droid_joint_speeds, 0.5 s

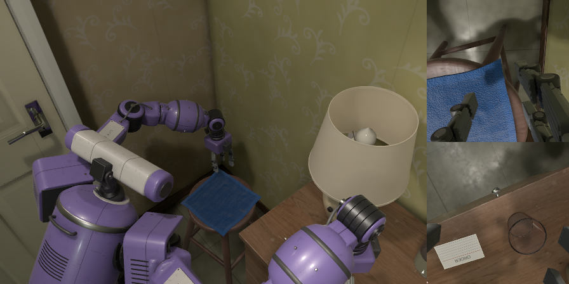R joints 103 146 -51 88 -58 112 -145, 334 -590 1004, -3 4 -100, 77 64 0, 128. L joints 119 48 -93 64 100 -67 -55, 749 91 518, -5 -8 -100, 99 -9 -4, 56. Torso joints 153. Camera -132 -687 1947, 50 46 -74, 62 -78 -7

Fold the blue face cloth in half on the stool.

[0.00, 0.00, 0.00, 0.00, 0.00, 0.00, 0.00, 0.00, -0.15, -0.14, 0.05, -0.24, -0.01, 0.08, -0.13, 0.69, 0.000]
